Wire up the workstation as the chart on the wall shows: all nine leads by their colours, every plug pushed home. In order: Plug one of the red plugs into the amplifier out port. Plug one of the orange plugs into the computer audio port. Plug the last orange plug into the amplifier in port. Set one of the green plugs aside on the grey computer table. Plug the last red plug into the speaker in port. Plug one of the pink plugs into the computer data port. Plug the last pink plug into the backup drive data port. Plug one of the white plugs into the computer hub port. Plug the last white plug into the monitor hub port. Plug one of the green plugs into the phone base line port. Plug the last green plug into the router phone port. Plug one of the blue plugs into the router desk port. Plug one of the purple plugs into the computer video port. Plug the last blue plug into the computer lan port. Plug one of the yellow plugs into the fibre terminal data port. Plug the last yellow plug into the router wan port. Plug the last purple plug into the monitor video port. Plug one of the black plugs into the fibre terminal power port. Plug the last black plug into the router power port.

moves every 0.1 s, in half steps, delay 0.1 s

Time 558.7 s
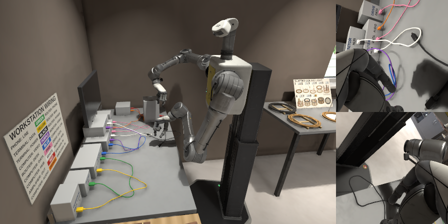C525 R491641591485598486569500427017t515527634i516574635m507547580r489544571e543563663 L490674527473584453586500450014t515470634i517428635m507453580r489456571e543657456

L508506498500498500500
L502500498
hold
hold
hold
L502524498
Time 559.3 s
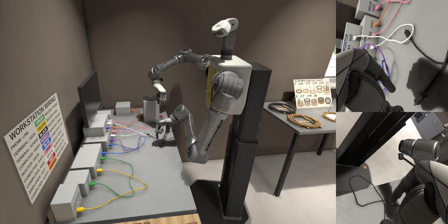C525 R491641591485598486569500427017t515527634i516574635m507547580r489544571e543563663 L492678526474584452588500452014t515470634i517428635m507453580r489456571e545658456

L500550498500498500500
L500554498
L502544500e502500494
L502532498
L502522498
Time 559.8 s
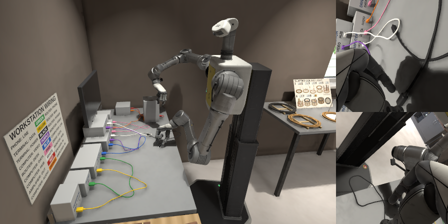C525 R491641591485598486569500427017t515527634i516574635m507547580r489544571e543563663 L492690526474584451588500453014t515470634i517428635m507453580r489456571e547658455

hold
L502502498
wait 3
Li499501500
hold
hold
L500500498
hold
hold
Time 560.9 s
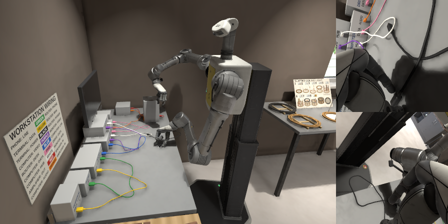C525 R491641591485598486569500427017t515527634i516574635m507547580r489544571e543563663 L492691526474584452588500453013t515470634i516428635m507453580r489456571e547659454

L504500498500504500500t500499500i500501500
L506500500500506500500t501496500i501504500
hold
Lt501496500i501505500
Lt501496500i501506500
Li501506500
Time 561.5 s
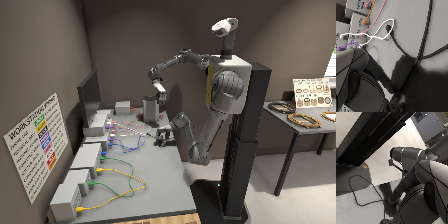C525 R491641591485598486569500427017t515527634i516574635m507547580r489544571e543563663 L493691527473584453587500450009t516466634i516430636m507453580r489456571e547659453

Lt501497500i501508499
Lt500497500i501509499
Lt500497500i501508499
Lt501497500i501507499
Lt500496499i501508498
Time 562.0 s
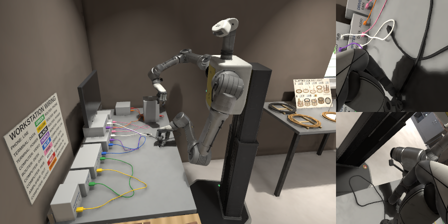C525 R491641591485598486569500427017t515527634i516574635m507547580r489544571e543563663 L493691527473584453587500450001t516462634i517435636m507453580r489456571e547659454

Lt501486495i503517494m500500497r500500497
Lt502477490i505526488
Lt502475489i505528487m500500496r500500497
L504498496t502475489i505528487m500500497r500500497
L504486496t502475490m500500497r500500497
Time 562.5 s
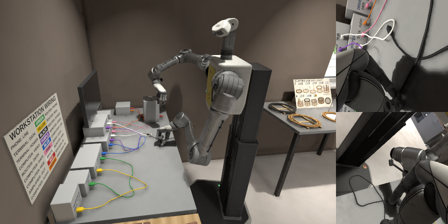C525 R491641591485598486569500427017t515527634i516574635m507547580r489544571e543563663 L493691527473584453587500450000t517460634i517438636m507453577r489456568e547659454

L500468494t502475490m500500497r500500497
L492440484500502500500t501482494i502521492m500500497r500499497
L486418468500506500500t501489496i501513495m500500497r500499497e472492480
L476412446500510500500t501488496i502515495m500500497r500499497e464486458
L466414426500510500500t502484494i503517493m500500497e462482442
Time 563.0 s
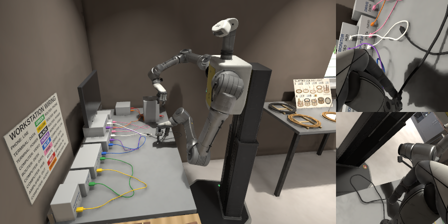C525 R491641591485598486569500427017t515527634i516574635m507547580r489544571e543563663 L491679523472584454586500448000t517460634i517438636m507453572r489455563e545658451

L460426410500512500500t502481493i503520492m500500497r500499498e466478424
L454438402498514500500t502479492i504522491m500499498e468474410
L452448398498514500500t503476490i505524489r500499499e474466400
L452452396498514500500t503474489i505527488m500499499e482458392
L452456394500516500500t503474489e488448384
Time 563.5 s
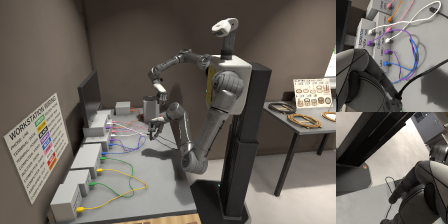C525 R491641591485598486569500427017t515527634i516574635m507547580r489544571e543563663 L480661500467584458578500438000t517460634i517438636m507452568r489454560e537651428

L452458394500516502500t503474489
L452458392500516502500t503474489
L452456392500518500500t503474489
L452456394500518500500t503474489
L450456394500518502500t503474489
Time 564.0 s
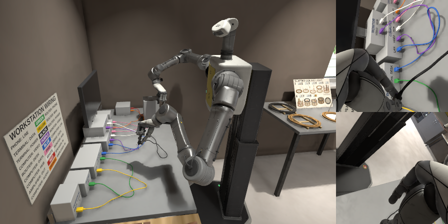C525 R491641590485598486569500427017t515527634i516574635m507547580r489544571e543563663 L464648468460584464566499425000t517460634i518438636m507451568r489454560e538628390

L452458394500518502500t503474489
L452458392500520500500t503474489
L452458394502520500500t503474489
L450458394502518500500t503474489
L450458394500518500500t503474489
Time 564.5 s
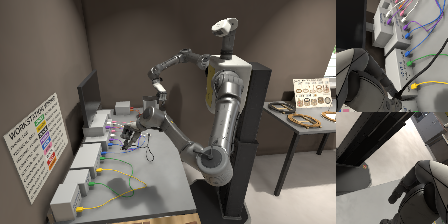C525 R491641590485598486569500427017t515527634i516574635m507547580r489544571e543563663 L451637440454584472551499414000t517460634i518438636m507451568r489454560e546596367

L450458394500518500500t504474489
L450458394500518500500t504474489
L450464394500518500500t504474489
L444486398502516500500t504474489
L440516412502516500500t504474489
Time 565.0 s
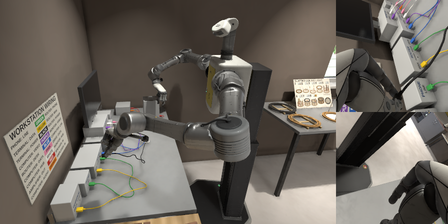C525 R491641590485598486569500427017t515527634i516574635m507547580r489544571e543563663 L437627414450584479537499407000t517460634i518438636m507451568r489454560e548569361

L444558448500516500500t504474489
L452594486500516500500
L462614510498514500500
L472614522498514500500
L478606526498512500500
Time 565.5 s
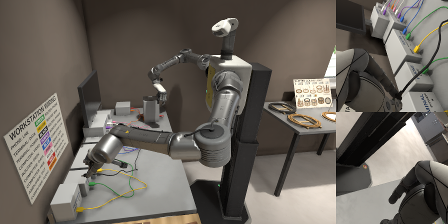C525 R491641590485598486569500427017t515527634i516574635m507547580r489544571e543563663 L422645402447584488523501403000t517460634i518438636m507451568r489454560e536583367

L478594526498510500500
L482572522498508500500
L486552520
L492528512500502500500
Lt504477491i504524489
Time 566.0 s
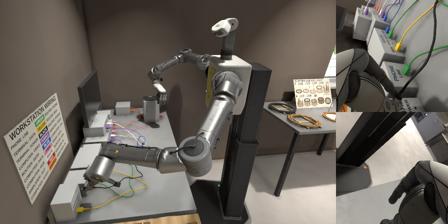C525 R491641590485598486569500427017t515527634i516574635m507547580r489544571e544563663 L416668408446584492515500401000t517460634i518438636m507451568r489454560e527600376

Lt504480492i503521491
Lt503488496i502513495
Li502512496
Lt503488496
L502498502t503488496
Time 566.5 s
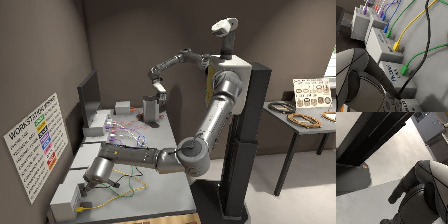C525 R491641590485598486569500427017t515527634i516574635m507547580r489544571e544563663 L415669408446584493514500401000t517460634i517438636m507451568r489454560e527601377

hold
L502496502
hold
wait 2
L514482496500496500500
L526466490500492500500
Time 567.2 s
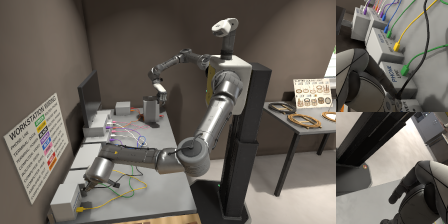C525 R491641590485598486569500427017t515527634i516574635m507547580r489544571e544563663 L415669408446584493514500401000t517460634i517437636m507451568r489454560e527601377

L536452484500488502500e534454464
L542446480500486502500t503489497i502514495e538448462
L546444474500482500500t503488496i502515494
L546448470500480500500t503484495i503518493
L546454466500480500500t504481493i504519492
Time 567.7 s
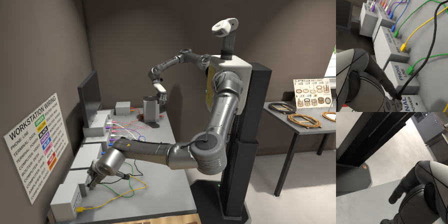C525 R491641590485598486569500427017t515527634i516574635m507547580r489544571e544563663 L425657403448584485526500404000t517461634i517438636m507451568r489454560e538589367

L548458462500480500500t504478492i504522491
L548458460500478502500t504476490i504524489
L546460458500478502500t505474489i503527488
L546462456500478500500
L546464454500478500500
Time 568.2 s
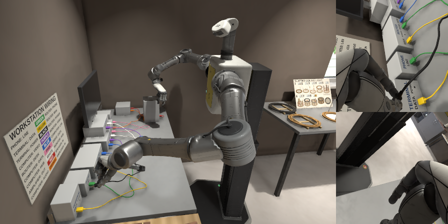C525 R491641590485598486569500427017t515527634i516574635m507547580r489544571e543563663 L438646392451584475545500411000t517460634i518438636m507451568r489454560e552574361

L544464452500478502500
L544466450500476502500
L542470448498476500500
L542472446498476500500
L542472444498476500500e546484498
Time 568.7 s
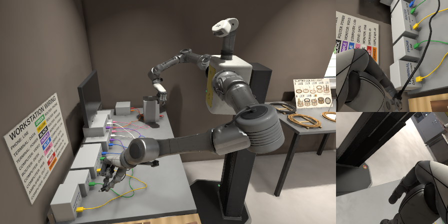C525 R491641590485598486569500427017t515527634i516574635m507547580r489544571e543563663 L451636377458583464565500424000t517460634i517438636m507451568r489454560e568560358

L542474442498476500500
L542478438500476500500
L540480436500476500500
L540482436498474500500
L538484436498474500500
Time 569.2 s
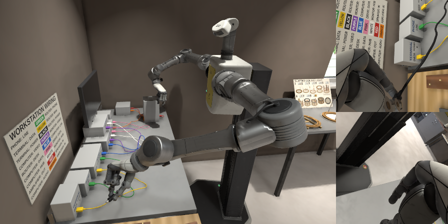C525 R491641590485598486569500427017t515527634i516574635m507547580r489544571e543563663 L460630363466584457578500438000t517460634i517438636m507451568r489454560e579558358

L538486434498474500500
L536488436498476500500
L534492440498478500500
L530494446498480500500
L524496456498484500500
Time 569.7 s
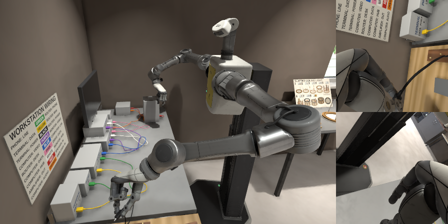C525 R491641590485598486569500427017t515527634i516574635m507547580r489544571e543563663 L471627344477583450591500459000t517460634i517438636m507451568r489454560e591564359

L516496468498488500500t504482493i503520491
L510498484498492500500t504489496i502513495
Lt504489496
Lt504488497
Lt504488497
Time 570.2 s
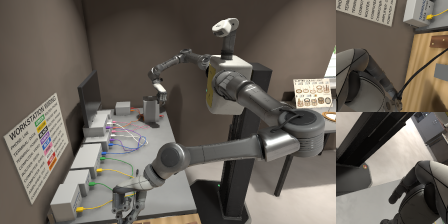C525 R491641590485598486569500427017t515527634i516574635m507547580r489544571e543563663 L474627338481583447594500466000t517461634i517438636m507451568r489454560e592566359

Lt504488497i502513496
Lt504488496
Lt504488496
Lt504488496
Lt504488496
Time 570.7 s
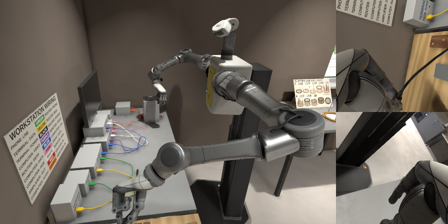C525 R491641590485598486569500427017t515527634i516574635m507547580r489544571e543563663 L474627338481583447594500466000t517461634i517438636m507451568r489454560e592566359

Lt504488496
Lt504488496
Lt504488496
Lt504488496
Lt504489496
Lt504489496
Lt504488496
L492500514500504500500t504488496
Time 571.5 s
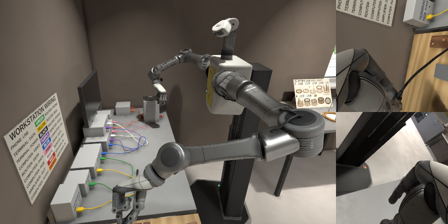C525 R491641590485598486569500427017t515527634i516574635m507547580r489544571e543563663 L474627338481583447594500466000t517461634i517438636m507451568r489454560e592566359

L476506538500510500500t504488496
L456514560500518500500t504488496
L440522578500526500500t504488496
L432524588502532500500t504486495i503516494
L432524592502536500500t504483494i503519492
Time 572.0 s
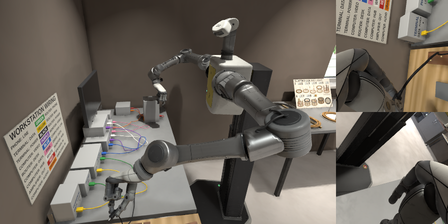C525 R491641590485598486569500427017t515527634i516574635m507547580r489544571e543563663 L460632355472583452586499449000t517460634i517438636m507451568r489454560e579565358

L432524592502540500500t505480493i504521491
L432524590502542502500t505478491i504523490
L432524588502544502500t505475490i505525489e418520508
L432528588504544500500t505474489i502527487e416528512
L432534588504544500500i501528487e410540518
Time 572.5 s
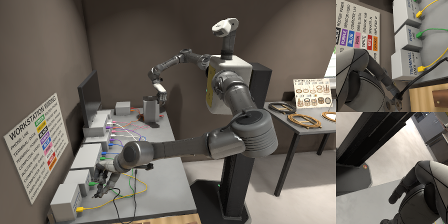C525 R491641590485598486569500427017t515527634i516574635m507547580r489544571e543563663 L440640379456583466560499420000t517460634i517438636m507451568r489454560e557568359

L434540588502544500500t506474489i505526488e410554524
L438552584502542500500
L444564576500540500500
L450570568500536500500
L458574558500528500500
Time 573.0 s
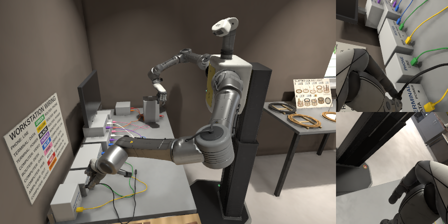C525 R491641590485598486569500427017t515527634i516574635m507547580r489544571e543562663 L424655399448584484529500404000t517460634i517438636m507451568r489454560e539582365

L468564544500522500500
L478550534500516500500
L486532522500510500500
Lt505481493i503520492
L500498502t505484495i503517494
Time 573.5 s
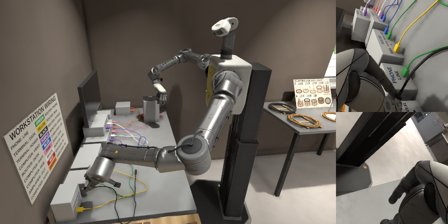C525 R491641590485598486569500427017t515527634i516574635m507547580r489544571e543562663 L416669409446584493513500401000t517460634i517438636m507451568r489454560e527598376

Lt505488497i502512496
Lt505488496
L500512500t505488496i502513495
L498536498500498504500t505488496
L496552498498496506500t505488496
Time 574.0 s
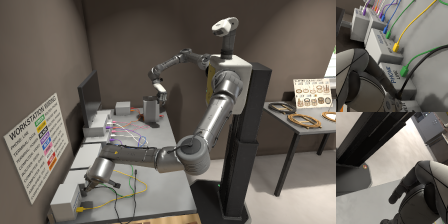C525 R491641590485598486569500427017t515527634i516574635m507547580r489544571e543562663 L416671409446584493514500401000t517460634i517438636m507451568r489454560e526599377

L494554498498498506500t505487496i502515495
L496548498498498506500t505484495i503517494
L498538500500498506500t505482493i503520492
L498526500500498504500t505484494i503518493
L498514500t505489496i502513495
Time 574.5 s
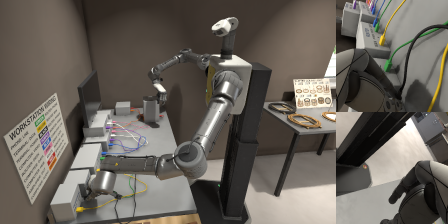C525 R491641590485598486569500427017t515527634i516574635m507547580r489544571e543562663 L414685408442581491516500401000t517460634i517438636m507451568r489454560e525609383

L498504500t505489496
Lt505488496i502513496
Lt505488496
Lt505488496
Lt505488496
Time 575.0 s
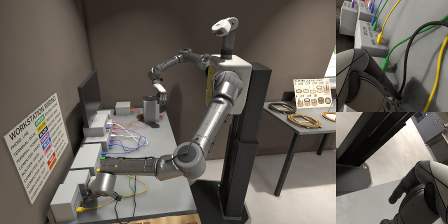C525 R491641590485598486569500427017t515527634i516574635m507547580r489544571e543562663 L413686408441581491516500401000t517461634i517438636m507451568r489454560e525610384

L502498500t505488496
Lt505488496
L502498500t505488496
Lt505488496
Lt505488496
Lt505488496
Lt505488496
L502498500500500502500t505488496
L498498500t505488496
L496496500498502504500t505488496e490498502
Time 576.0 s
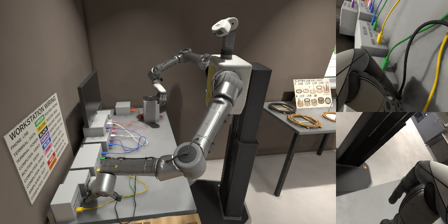C525 R491641590485598486569500427017t515527634i516574635m507547580r489544571e543562663 L413686408441580491516500401000t517460634i517438636m507451568r489454560e525610384

L494496500t505488496
L492498498t505488496
L494498498t505488496
L496498500t505489496
Lt505486496i503516494
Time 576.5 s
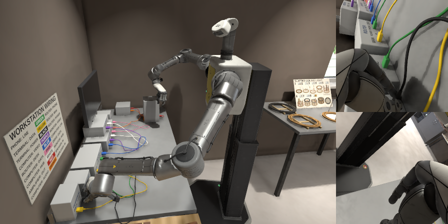C525 R491641590485598486569500427017t515527634i516574635m507547580r489544571e544563663 L411686408440579491515500401000t517460634i517437636m507451568r489454560e523610384

Lt505484495i503519493
Lt506481493i504521491
Lt506478492i505524490
Lt506472488i505529486
Lt507469486i507532484
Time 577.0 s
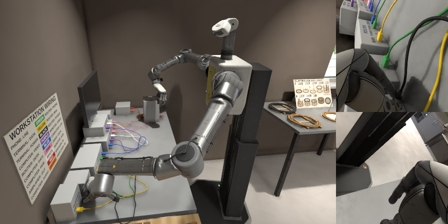C525 R491641590485598486569500427017t515527634i516574635m507547580r489544571e543563663 L411686408440579490515500401000t517460634i517438636m507451568r489454560e523610385

L496498500t507468485i507532483
L492498500
Lt507469485i507533483
L492496498
hold
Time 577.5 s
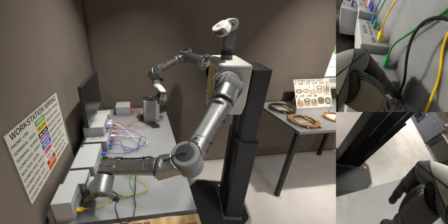C525 R491641590485598486569500427017t515527634i516574635m507547580r489544571e543563663 L411686408440579490515500401000t517459633i517438636m507451568r489454560e523610385

hold
hold
L498498500t507471486i507532483
L506498502t506472488i506531485
L512498502t506473488i506530485
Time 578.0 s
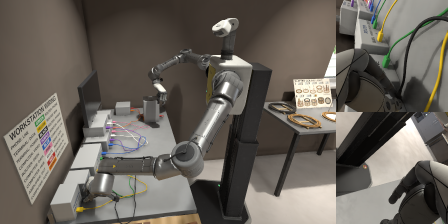C525 R491641590485598486569500427017t515527634i516574635m507547580r489544571e543563663 L411686408440579490515500401000t517459634i517438636m507451568r489454560e523610384

L516500502t506476490i505526488
Lt505484495i503518493m500500499r500499499
L506496500t505489497i502514495
Lt505488496i502513495
Lt505487496r500500501
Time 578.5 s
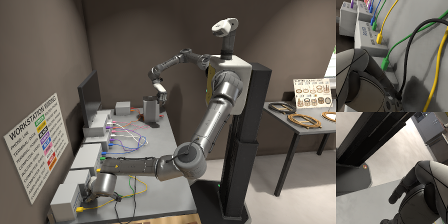C525 R491641590485598486569500427017t515527634i516574635m507547580r489544571e544563663 L413686408440579490515500401000t517461634i517438636m507451567r489453559e525610383

Lt505487496m500500501
Lt505488496i502513496
L500496502502502498500t505488496
L498496502502504498500t505488496
L496498500t505488496
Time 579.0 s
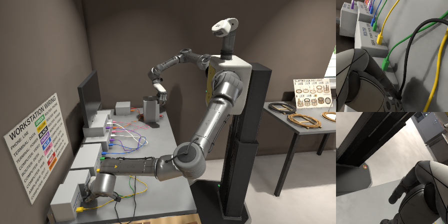C525 R491641590485598486569500427017t515527634i516574635m507547580r489544571e544563663 L412686408440580492514500401000t517460634i517437636m507451568r489453560e525610383

L496498500t505488496
L494498500t505489496
L494498500t505489496
L494498500t505489496
L494496498498500500500t505489496
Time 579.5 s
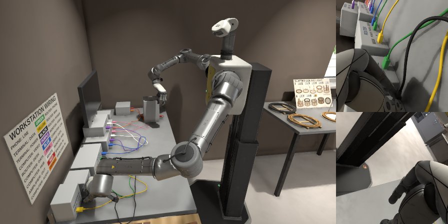C525 R491641590485598486569500427017t515527634i516574635m507547580r489544571e544563663 L411686408440580492513500401000t517460634i517437636m507451568r489453560e522611385

Lt505487496i502515494
Lt505485495i503518493
Lt506482494i504520492
Lt506479492i504522491
Lt506473489i505528487
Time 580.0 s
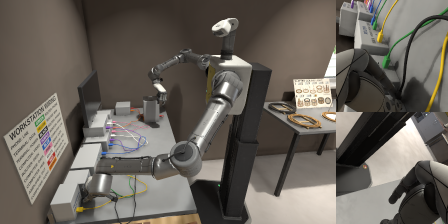C525 R491641590485598486569500427017t515527634i516574635m507547580r489544571e543563663 L410686408441580492513500401000t517460634i518438636m507451568r489453560e522610386

Lt507469486i505533483
L498500498t507469485
L494500496t507469485
L490498496
L488498496
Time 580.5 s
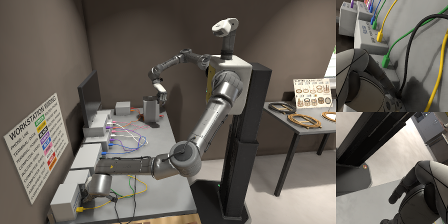C525 R491641590485598486569500427017t515527634i516574635m507547580r489544571e543563663 L410686408441580492513500401000t517459633i518438636m507451568r489453560e521611386

L486498496
L484498496
L484498496
L488500498
hold
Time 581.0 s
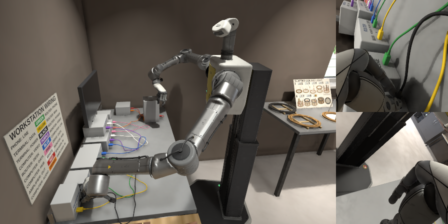C525 R491641590485598486569500427017t515527634i516574635m507547580r489544571e543563663 L408686408441580492513500401000t517459633i518438636m507451568r489453560e519611388

L496498498
L502498500
L504498500
L506498500
hold
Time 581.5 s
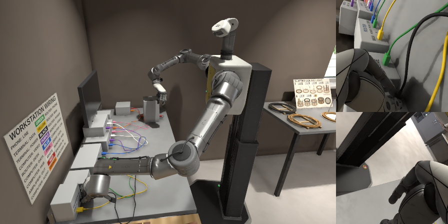C525 R491641590485598486569500427017t515527634i516574635m507547580r489544571e543563663 L408686408441580492513500401000t517459633i518438636m507451568r489453560e520611387

Lt507473488i505531485
Lt506480492i503523490m500500499r500500499
Lt506487496i502517494
Lt506485495i499520492
Lt507482493i497524489
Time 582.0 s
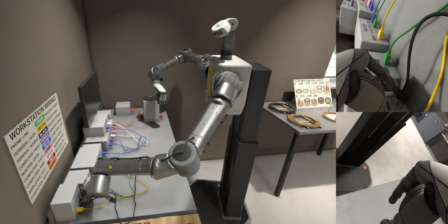C525 R491641590485598486569500427017t515527634i516574635m507547580r489544571e544563663 L409686408440580492513500401000t517460634i522438636m507451567r489453559e520611387

Lt507483494i501520492
Lt508480493i504520492
Lt506483494i503517494
Lt502494498i501506498
Lt500501500i499500500
